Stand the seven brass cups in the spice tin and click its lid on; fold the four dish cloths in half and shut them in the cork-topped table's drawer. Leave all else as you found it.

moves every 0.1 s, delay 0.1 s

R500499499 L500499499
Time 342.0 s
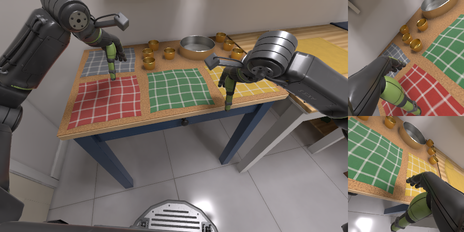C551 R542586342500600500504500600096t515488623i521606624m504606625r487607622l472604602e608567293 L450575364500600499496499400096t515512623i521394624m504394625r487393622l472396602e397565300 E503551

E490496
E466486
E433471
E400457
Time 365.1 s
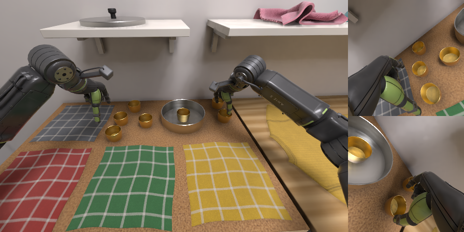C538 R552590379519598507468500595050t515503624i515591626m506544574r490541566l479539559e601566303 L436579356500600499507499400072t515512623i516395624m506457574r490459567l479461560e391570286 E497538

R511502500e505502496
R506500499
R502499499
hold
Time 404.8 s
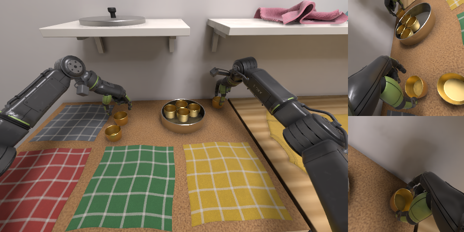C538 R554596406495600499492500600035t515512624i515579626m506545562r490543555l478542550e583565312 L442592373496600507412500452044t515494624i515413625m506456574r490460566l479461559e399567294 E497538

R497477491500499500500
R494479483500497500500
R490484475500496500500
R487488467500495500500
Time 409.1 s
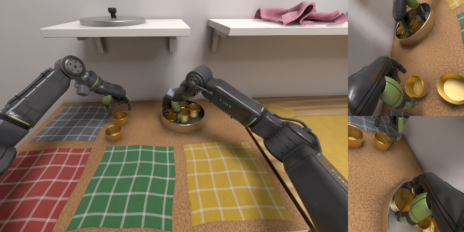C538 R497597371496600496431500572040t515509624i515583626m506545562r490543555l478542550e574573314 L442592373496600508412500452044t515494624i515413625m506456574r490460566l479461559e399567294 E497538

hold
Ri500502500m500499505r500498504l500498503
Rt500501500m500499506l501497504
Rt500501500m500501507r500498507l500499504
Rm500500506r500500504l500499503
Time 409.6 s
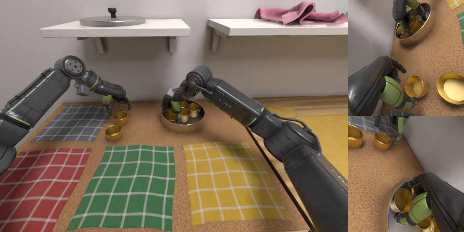C538 R497597371496600496431500572041t515509624i515585626m506544568r490541560l478540554e574573314 L443592373496600508412500452044t515494624i515413625m506456574r490460566l479461559e399567294 E497538

Rm500500505r500500503l500500502
Rm500499504r500500502
Rr500500502l501500502
R500497499t500498500i499502500r500500502 L500501499
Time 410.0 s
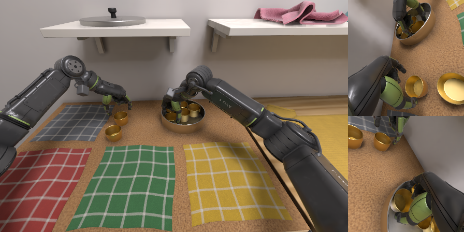C538 R497597371496600496431500572041t515509624i515585626m506544574r490541564l478540556e574573314 L443592373496600508412500452044t515494624i515413625m506456574r490460566l479461559e399567294 E497538

R500492499r500500502 L500505498
R501487499t500499500i500501500l500500502 L500509498
R501483499r500499501 L500511498
R501482499501501500500 L500510499
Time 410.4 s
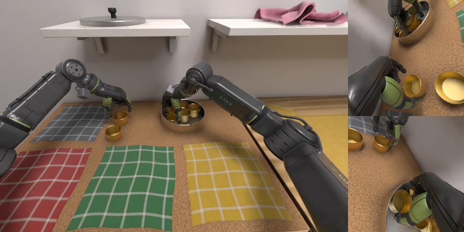C538 R497593371496600496431500572043t515507624i515586626m506544574r490541566l478539559e574571314 L442596373496600507412500452044t515494624i515413625m506456574r490460566l479461559e399569293 E497538

R502482498 L500508499
R506485496500502500500 L501506499
R511488494500503500500
R516493490500504500500
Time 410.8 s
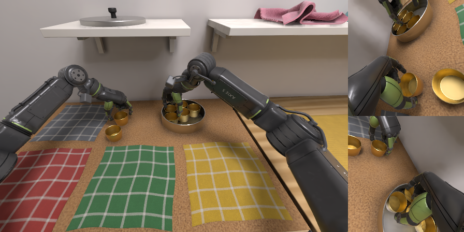C538 R499587369496600497433500574043t515507624i515586626m506544574r490540566l478540559e575568314 L442599373496600508412500452044t515494624i515413625m506456574r490460566l479461559e399571293 E497538

R522496486500505500500
R528498482500507499500
R533497479500509499500
R537497477500511499500e532505485
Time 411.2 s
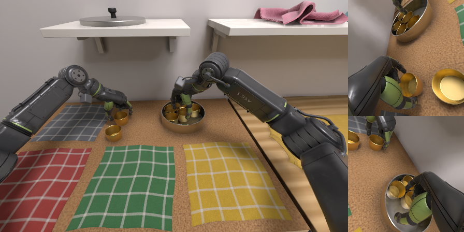C538 R508586364497600498440500580043t515507624i515586626m506544574r490540566l478540559e583568312 L442599373496600508412500452044t515494624i515413625m506456574r490460566l479461559e398571293 E497538

R538497477500511499500
R538497477500511499500 L500499499
R538497477500511499500
R538497476500511499500
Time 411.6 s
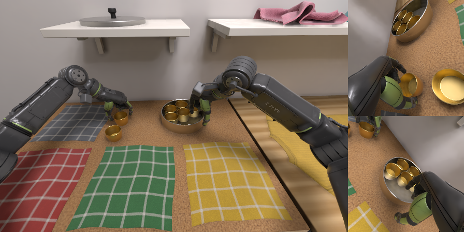C538 R526585353498600499456500590043t515507624i515586626m506544574r490540566l478540559e601569303 L442599373496600508412500452044t515494624i515413625m506456574r490460566l479461559e398571293 E497538

R538497476500510499500
R538497476499510499500
R538497476499511500500
R537497476500511499500
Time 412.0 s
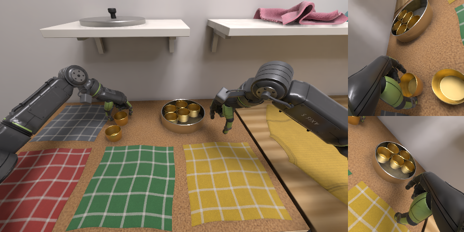C538 R543584343498600500470500595043t515507624i515586626m506544574r490540566l478540559e614568291 L442599373496600508412500452044t515494624i515413625m506456574r490460566l479461559e398571293 E497538

R537497476500510499500
R536497477500510499500
R533497479500510499500
R528497482500508499500
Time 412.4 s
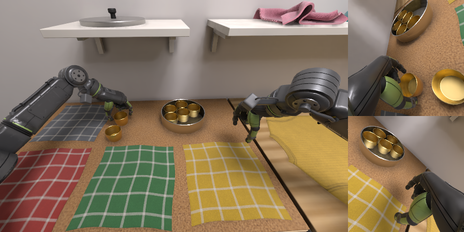C538 R556583335499600501483499599043t515507624i515586626m506544574r490540566l478540559e622566281 L442599373496600508412500452044t515494624i515413625m506456574r490460566l479461559e398571293 E497538

R524498485500506499500
R518498489500505500500
R512498492500504500500
R507498495
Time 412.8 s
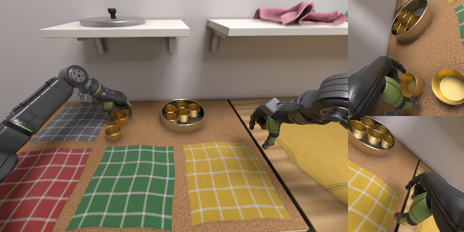C538 R566583330500600501493499600043t515507624i515586626m506544574r490540566l478540559e629563268 L442599373496600508412500452044t515494624i515413625m506456574r490460566l479461559e398571293 E497538

hold
hold
R499499499
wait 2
Lt500495500i500506500
hold
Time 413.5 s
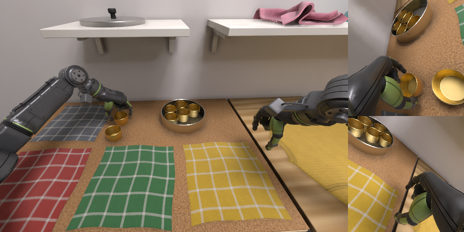C538 R567583329500600501494499600043t515507624i515586626m506544574r490540566l478540559e629563267 L442599373496600508412500452044t515494624i515413625m506456574r490460566l479461559e398571293 E497538

Lt500495500i500506500
Lt500496500i500505500
Lt500501500i500505500
Lt500496500r500500499
Lt501490499i501509499m500500497r500500497l500499498
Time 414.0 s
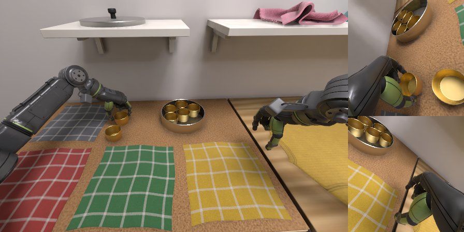C538 R567583329500600501493499600043t515507624i515586626m506544574r490540566l478540559e629563267 L442599373496600508412500452037t515490624i515420625m506456574r490460566l479461559e398571293 E497538

Lt501483499i501513499l501500497
Lt501485499m500500497r500500497l501499497
Lt500484498i501515498m500500497r500500497l501499498
Lm500500497l500500498
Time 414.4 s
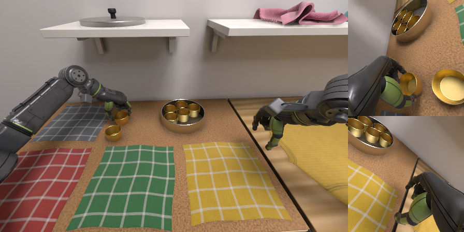C538 R567583329500600501493499600043t515507624i515586626m506544574r490540566l478540559e629563267 L442599373496600508412500452034t515488624i515420625m506456571r490460563l479461557e398571293 E497538

Lm500500497r500500497l500500498
Lm500500497l500500498
L500498499m500500497r500500497l500499498
L500493499
